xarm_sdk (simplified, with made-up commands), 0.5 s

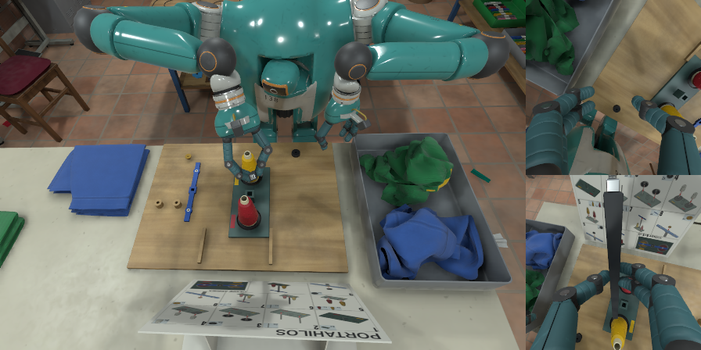R 528 -74 1120, 50 24 -83, 31 -95 -9, 8, tips 0 -11 145, 12 14 146, -12 14 146. L 369 130 1037, 0 0 -100, 52 -85 0, 52, tips 0 35 145, 12 -34 147, -12 -34 147. Base. Camera 877 -9 1622, -56 -7 -83, -4 100 -6
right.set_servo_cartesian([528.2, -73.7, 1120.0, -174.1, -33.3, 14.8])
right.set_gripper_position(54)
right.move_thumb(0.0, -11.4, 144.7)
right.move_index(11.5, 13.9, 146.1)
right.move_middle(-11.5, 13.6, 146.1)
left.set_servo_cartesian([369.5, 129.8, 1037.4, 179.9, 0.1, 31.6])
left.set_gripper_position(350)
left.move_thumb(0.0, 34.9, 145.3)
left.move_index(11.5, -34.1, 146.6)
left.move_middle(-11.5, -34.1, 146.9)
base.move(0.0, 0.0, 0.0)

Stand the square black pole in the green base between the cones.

right.set_servo_cartesian([499.2, -77.6, 1116.2, -168.8, -43.1, 30.2])
right.set_gripper_position(0)
right.move_thumb(0.0, 9.7, 133.7)
right.move_index(11.5, -4.6, 138.4)
right.move_middle(-11.5, -5.4, 137.1)
left.set_servo_cartesian([369.5, 129.7, 1037.2, 179.9, 0.1, 31.6])
left.set_gripper_position(351)
left.move_thumb(0.0, 34.4, 145.3)
left.move_index(11.5, -34.2, 146.6)
left.move_middle(-11.5, -34.3, 146.9)
base.move(-0.1, -0.1, 0.0)
